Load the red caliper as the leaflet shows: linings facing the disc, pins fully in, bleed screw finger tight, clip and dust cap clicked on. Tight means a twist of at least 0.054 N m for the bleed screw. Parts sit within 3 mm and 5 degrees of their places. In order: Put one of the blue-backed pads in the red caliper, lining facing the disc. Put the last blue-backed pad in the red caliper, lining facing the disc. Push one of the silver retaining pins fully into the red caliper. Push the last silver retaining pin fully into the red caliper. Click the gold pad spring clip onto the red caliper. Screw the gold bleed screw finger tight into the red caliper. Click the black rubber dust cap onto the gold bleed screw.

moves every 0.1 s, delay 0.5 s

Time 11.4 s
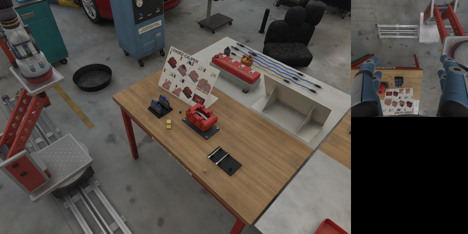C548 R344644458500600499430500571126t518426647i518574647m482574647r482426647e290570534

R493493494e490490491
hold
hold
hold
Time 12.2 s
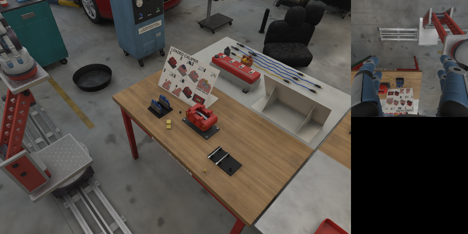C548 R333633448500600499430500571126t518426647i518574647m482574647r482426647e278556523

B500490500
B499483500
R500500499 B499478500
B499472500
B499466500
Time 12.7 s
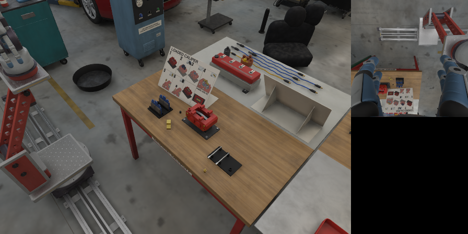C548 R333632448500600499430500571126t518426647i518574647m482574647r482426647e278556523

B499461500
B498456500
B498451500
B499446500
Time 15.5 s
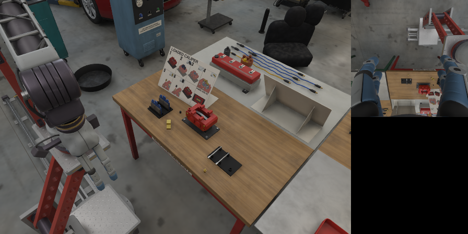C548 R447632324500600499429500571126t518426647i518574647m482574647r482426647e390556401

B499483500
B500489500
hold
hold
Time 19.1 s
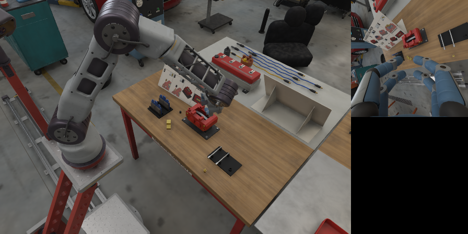C548 R535683431494580560538557427022t518479646i518518646m482518646r482482646e464574388

R474530554505478488500
R471530552505478489500
R469531550506478489500
R467532548506478489500
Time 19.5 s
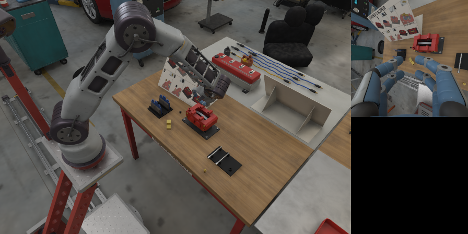C548 R529695457485577562570553452024t518480646i518520647m482520647r482480647e472581400

R464532545506478489500
R462532542506479490500
R459533540505479490500
R457535537505479490500
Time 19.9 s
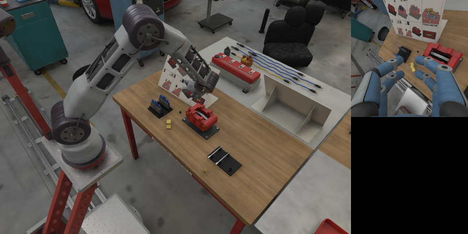C548 R518708480477575562589542483024t518480646i518520647m482520647r482480647e476588415

R456536534505479490500
R455537530505479491500
R453537527505479491500
R454538522505481492500
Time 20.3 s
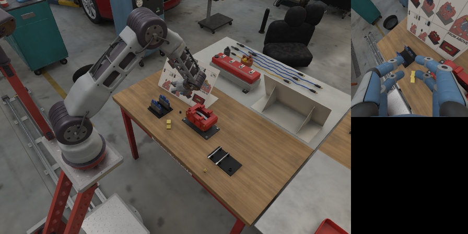C548 R501722499468574559595527517024t518480646i518520647m482520647r482480647e476597430

R457538518504483493500
R468533511503487495500
R480525505502492496500
R492514501501496498500
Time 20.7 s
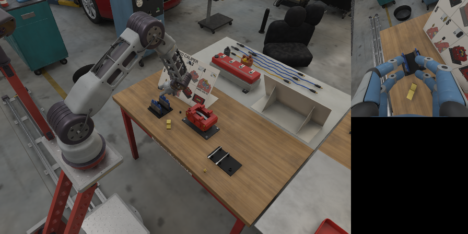C548 R482738513461575553587512548024t518480646i518520647m482520647r482480647e473607446

R497505500
hold
hold
R504507506
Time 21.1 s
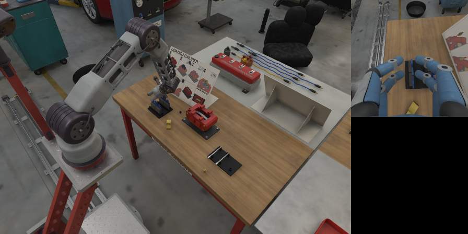C548 R465753520456576548575501567024t518480646i518520647m482520647r482480647e468618459

R507515510500501501500
R505522508
R502521503
R500514501
hold
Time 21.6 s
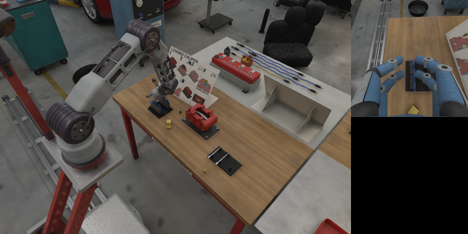C548 R464755520456576547573500568024t518480646i518520647m482520647r482480647e467621461

hold
Rt500501500i500498500m500498500r500502500
Rt500505500i500495500m500495500r500505500
hold
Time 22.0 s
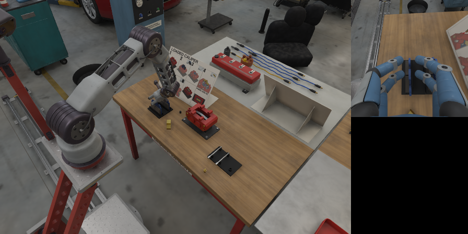C548 R466763523456576547573501568024t518480646i518520647m482520647r482480647e469629464

Rt500504500i500495500m500495500r500505500
Rt500504500i500495500m500495500r500505500
Rt500504500i500495500m500495500r500505500
Rt500504500i500495500m500495500r500505500
Rt500504500i500495500m500495500r500505500
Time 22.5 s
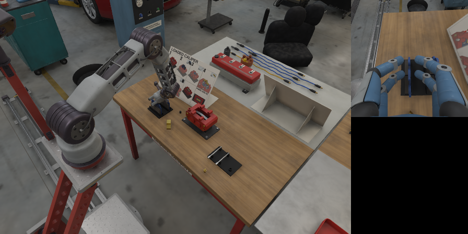C548 R466764523456576547574500568020t518482646i518518647m482518647r482482647e469630464

Rt500504500i500495500m500495500r500505500
Rt500504500i500495500m500495500r500501500
Rt500504500m500500499
Rt500503498i500494497m500493496r500508496
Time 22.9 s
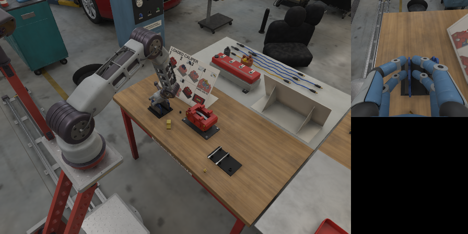C548 R466764523456576548574500568008t518488646i518512647m482512647r482488647e469630464

Rt500511493i500482489m500480489r500522489
Rt500521487i500469479m500467479r500534479
Rt500526483i500463472m500460471r500541471
R501497500r500540471
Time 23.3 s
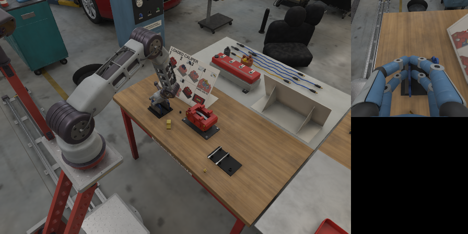C548 R466764523456576548574500568000t518492647i518507647m482509648r482490648e469630464

R501485500
R502470499500498500500
R508458497501489500500
R516455495501479500500
R526460491500470500500
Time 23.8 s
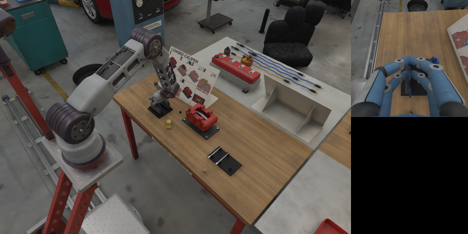C548 R466764523456576547574500568000t518495645i518504645m482507646r482493646e469630464

R533468487499465500500
R536476485499462500500
R532482486499461500500
R528487488500461500500
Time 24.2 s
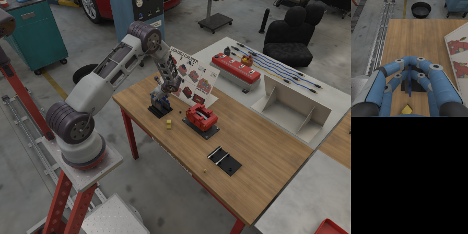C548 R468751522451576543566499575000t518495645i518504645m482507646r482493646e468622461

R526489490500462500500
R524491491500462500500
R522492491499461500500
R521493491499461500500
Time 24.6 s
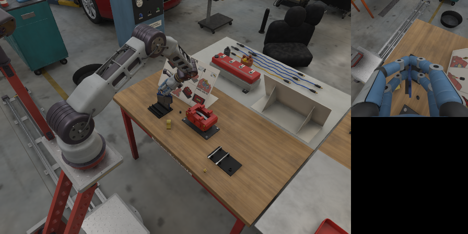C548 R481738516437576513520500598000t518495645i518504645m482507646r482493646e473624458

R520494491500461500500
R520494491500461500500
R520494491500461500500
R521494490500462500500
